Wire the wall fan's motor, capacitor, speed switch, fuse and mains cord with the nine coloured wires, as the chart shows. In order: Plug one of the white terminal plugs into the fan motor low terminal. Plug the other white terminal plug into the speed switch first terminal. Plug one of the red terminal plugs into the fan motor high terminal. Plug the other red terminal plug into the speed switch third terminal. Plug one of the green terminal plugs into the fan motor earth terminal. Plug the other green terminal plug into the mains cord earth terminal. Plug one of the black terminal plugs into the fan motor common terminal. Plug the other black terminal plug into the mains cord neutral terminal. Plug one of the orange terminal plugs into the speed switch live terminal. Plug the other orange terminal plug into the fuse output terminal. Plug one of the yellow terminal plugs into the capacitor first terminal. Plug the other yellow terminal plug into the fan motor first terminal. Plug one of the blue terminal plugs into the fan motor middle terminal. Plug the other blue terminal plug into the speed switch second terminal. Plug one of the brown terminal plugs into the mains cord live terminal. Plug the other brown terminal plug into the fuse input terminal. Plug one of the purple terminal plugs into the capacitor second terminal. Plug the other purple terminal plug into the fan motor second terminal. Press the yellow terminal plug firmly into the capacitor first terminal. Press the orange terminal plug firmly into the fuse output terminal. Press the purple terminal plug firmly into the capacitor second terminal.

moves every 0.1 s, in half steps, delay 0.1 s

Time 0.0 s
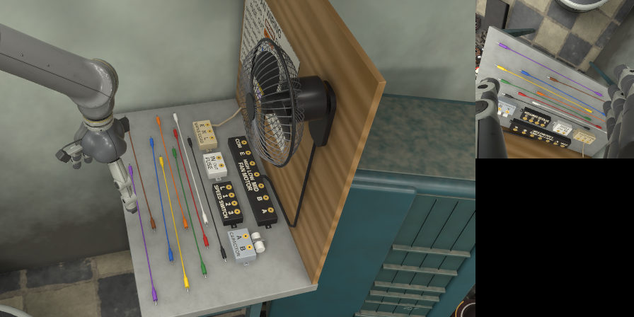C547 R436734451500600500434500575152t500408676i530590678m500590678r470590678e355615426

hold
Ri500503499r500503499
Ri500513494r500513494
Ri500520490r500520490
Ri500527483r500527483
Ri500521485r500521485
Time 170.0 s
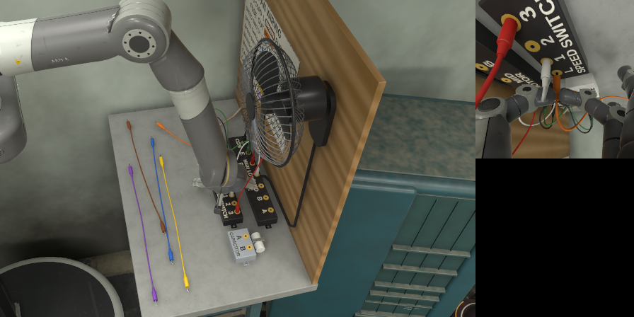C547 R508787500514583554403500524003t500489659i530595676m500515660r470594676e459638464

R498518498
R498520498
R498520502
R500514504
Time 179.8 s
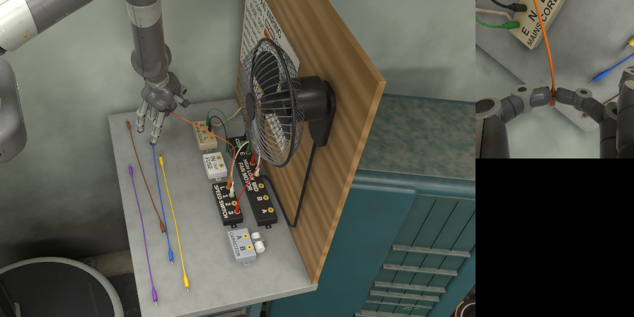C547 R462774555517594531439535429003t500484658i530602674m500510661r470595676e447621489

R553470453486508460500
R570478438476510460500
R585486426465510463500
R594490423455510468500
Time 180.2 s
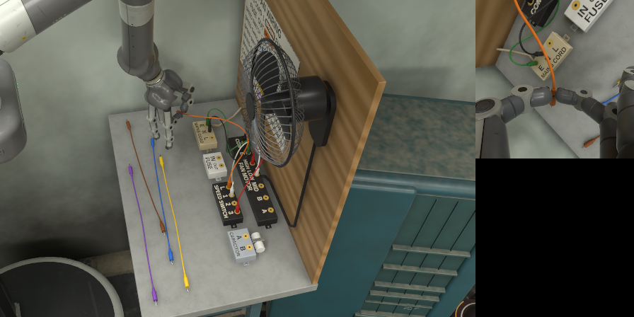C547 R476768543545588517446541427003t500484658i530602674m500510661r470595676e443617493

R592492422449508471500e467512577
R587496428444504477500e479532568
R579506433441502482500e492552564
R563524452447500489500
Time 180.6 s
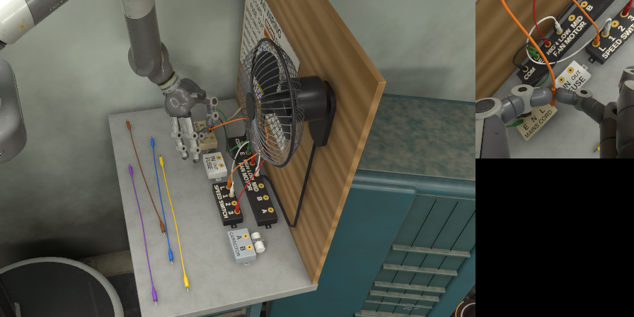C547 R496766526561577483450521416003t500484658i530601674m500510661r470595676e439622506

R543544470457500492500
R526556484473500493500
R513558493
R506546497
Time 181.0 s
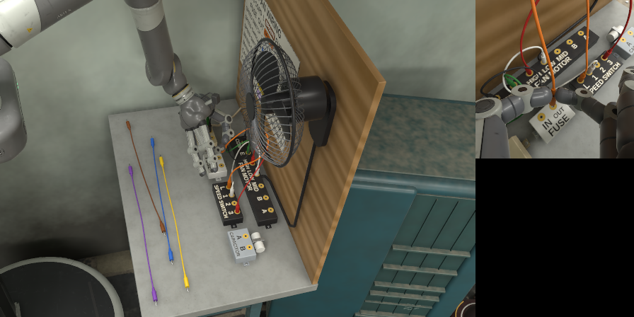C547 R504776519565567464451500413003t500484658i530601674m500510661r470595676e441639515

R502530498
R500514500t500514491i500506496m500477485r500499500
Rt500511493i500505497m500482489r500497501
Rt500508495m500487493
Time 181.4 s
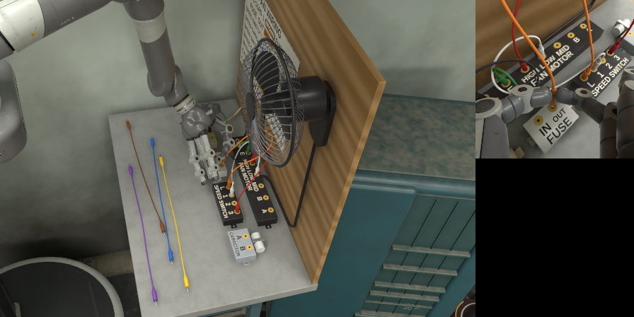C547 R504782519565567464451500413003t500484658i530602674m500510662r470594676e441642516

Rr500499501
Ri500504497
Rm500487492r500501500
hold
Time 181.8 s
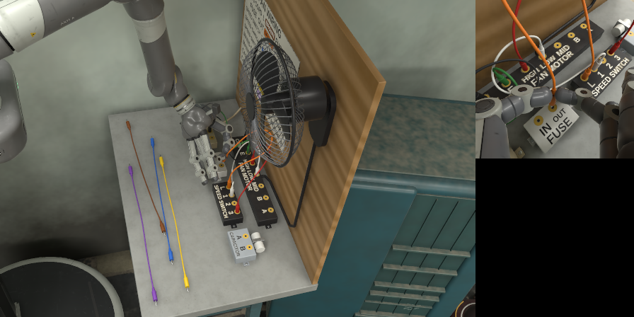C547 R504782519565567464451500413003t500484658i530603673m500510662r470593677e441642516

R502506498
R502514496
R500516496
R500514500
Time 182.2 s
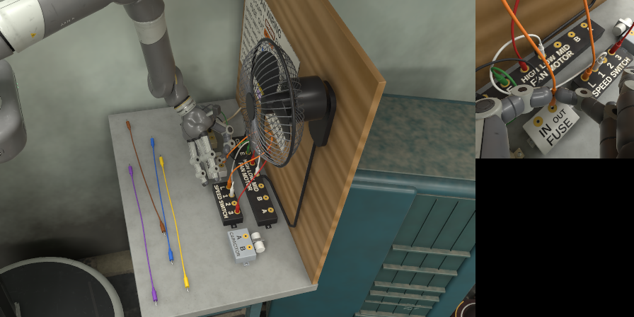C547 R505784518565567464451500413003t500484658i530601674m500510662r470593677e441644516

R500510502
R498506502
R494506503503500506500r500501499
R489506505507500513500
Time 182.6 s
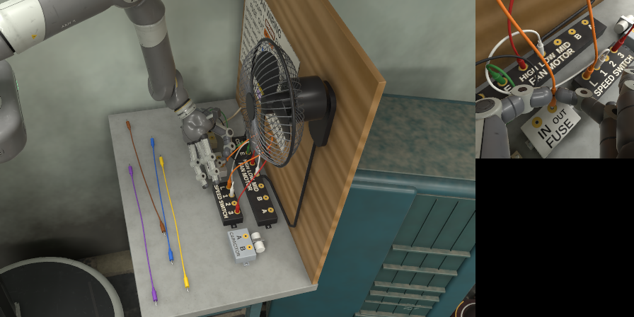C547 R505785518565567464451500413003t500484658i530601674m500510662r470593677e442645516

R485506509510500519500t500509495i500507496m500484490
R483506510512500523500t500510494m500482489
R487510507512500523500t500512493m500480487
R496512502512500521500t500513492m500478486
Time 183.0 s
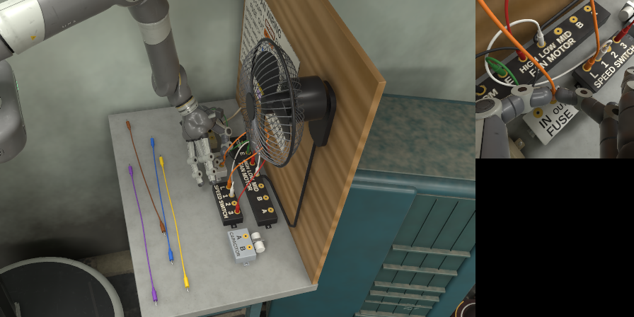C547 R502786520555578469451500413003t500484658i530605672m500510661r470594676e446640508

R500512500509498515500t500515491m500476484
R500514500t500516490m500475483
R498518502e509514491
R498522500e509518493
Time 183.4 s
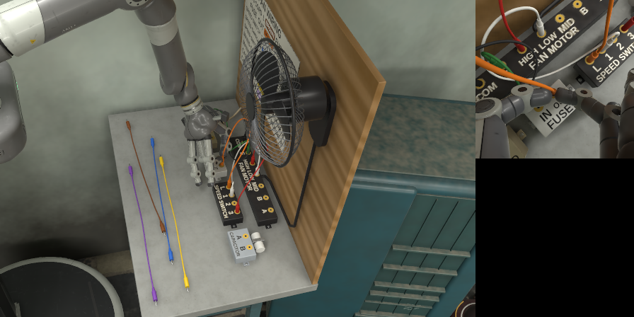C547 R502787520549583473452500413003t500484658i530607671m500510661r470594676e448640504

R500520498502502502500e506518499
R502514498
R502514498
hold
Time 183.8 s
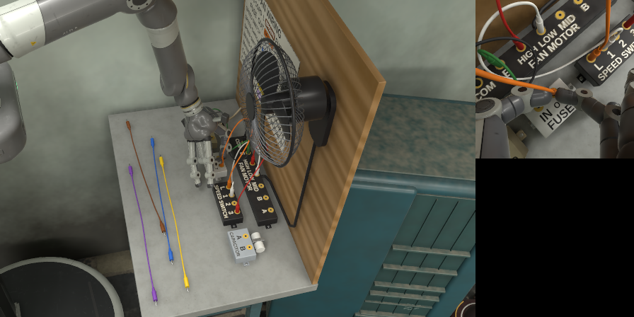C547 R502788520548584473451500413003t500484658i530607671m500510661r470594676e449640503

hold
R502510498
R502504498
R502500498
R502498498
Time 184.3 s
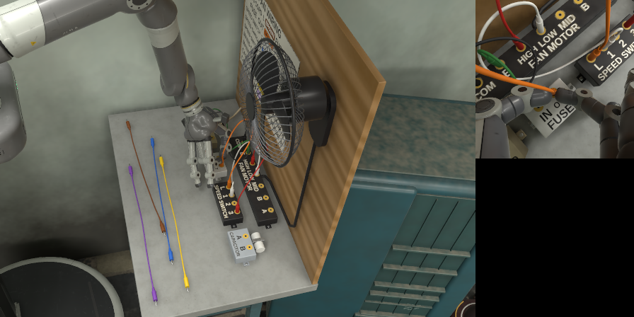C547 R502788520548584474451500413003t500484658i530607671m500510661r470594676e449640503

hold
R502498498
hold
hold
Rt500508495i500501500m500486492
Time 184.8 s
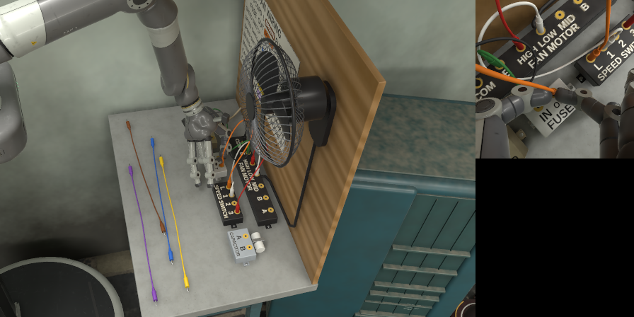C547 R502788520547584473451500413003t500484658i530607671m500510661r470594676e449640503

Rt500500499m500499500
Rt500498500m500501500
Rt500497500i500500501m500503500
Rt500496500i500500501m500505500
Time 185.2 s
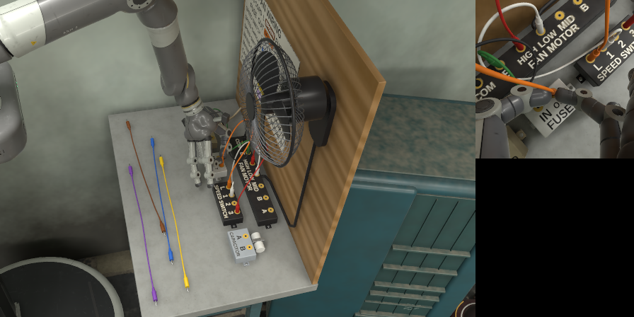C547 R502788520548584473451500413005t500483658i530608670m500511661r470594676e449640503

Rt500493500i500504497m500510500r500509496
Rt500495500i500508495m500508499r500519490
Rt500497500i500511492r500520489
Ri500510492r500517488
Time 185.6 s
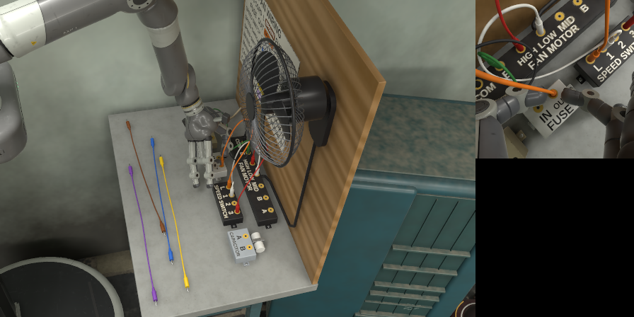C547 R502788520548584473451500413019t500477658i530614666m500520661r470611668e449640503

Ri500509492r500512491
R498496502t500501500i500509492r500508493
R496492504t500501500i500508493r500505495
R489482505i500507494r500502498
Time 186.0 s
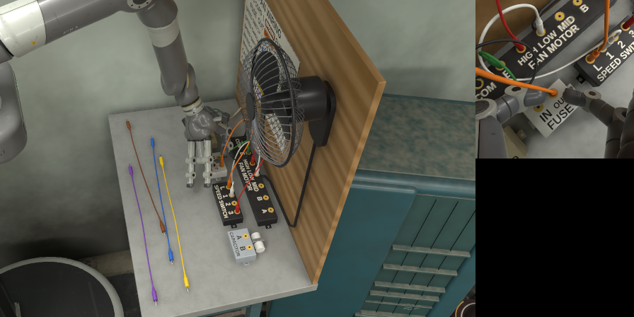C547 R501787520548584473451500413020t500477658i530619662m500520660r470621660e448639503

R485470507i500503497r500505496
R484456504500504500500i500505496r500505496
R480448494500508502500i500504496
R482442476502512504500
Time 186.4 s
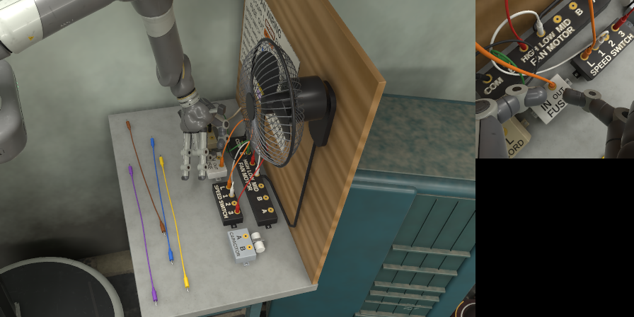C547 R497778521547584472449500414020t500478658i530621660m500520660r470624658e445630503

R486440454502516504500
R486448434502518504500i500505496
R486464416500520504500e499456450
R483482400499520506500i500503497
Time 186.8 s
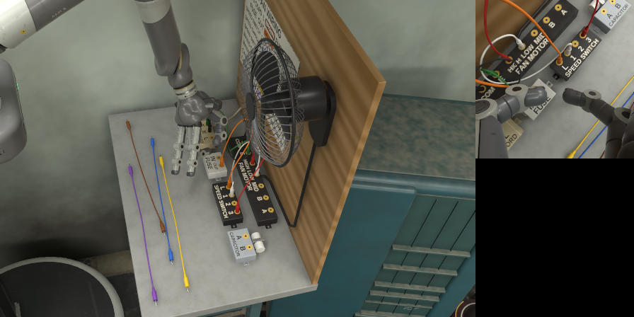C547 R494767507541586468438500422020t500478658i530624657m500520660r470623658e444618494

R483500388501522506500
R481510380503524506500
R479514379501524506500
R477514379501524506500
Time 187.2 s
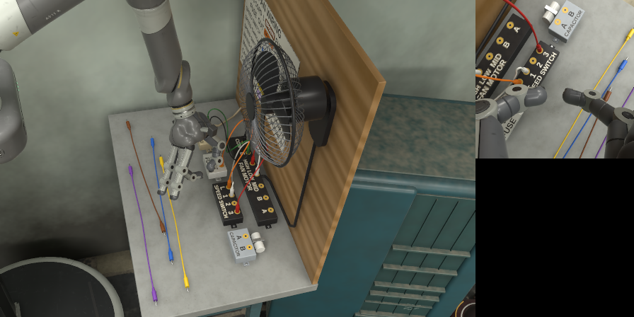C547 R489768482531588463425499434020t500478658i530625656m500520660r470623658e445614482

R479514381501526506500e516498437
R479514379503526506500
R480514378503524506500
R481516386501524506500
